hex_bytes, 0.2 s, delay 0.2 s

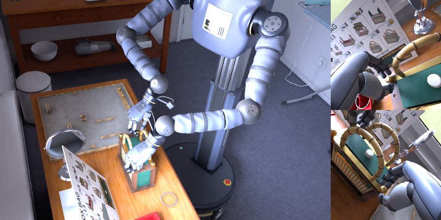R -19 1054 1036, -1 100 1, -77 0 -64, 19, tips 15 30 123, 25 63 125, 6 64 125, -10 43 57, -22 41 52. L -19 1053 837, 0 100 1, 87 0 50, 19, tips 15 -30 124, 24 -64 125, 6 -64 126, -10 -42 58, -22 -41 52. Base. Camera 1202, 6 67 74, 100 -9 0

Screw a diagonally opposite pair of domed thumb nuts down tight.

7FC8067F28008026EFC9D8008008008008008008008008008007F68288057F98138078027F981B7FB6BCC9A7FE80C7FE80080080080080080080081B82680E81482D800800800
